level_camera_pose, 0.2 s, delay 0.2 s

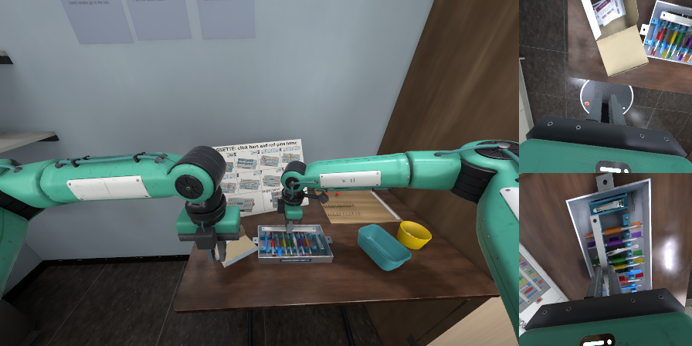R 102 466 424, 0 100 0, -1 0 -100, 11. L -93 348 239, 1 100 0, 100 -1 1, 13. Base. Camera 1299, 0 50 86, 100 0 0
R526617356500600500499500400011 L477587310501600500600499501013 B500500500

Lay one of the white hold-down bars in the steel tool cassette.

R524618355500600500502500400000
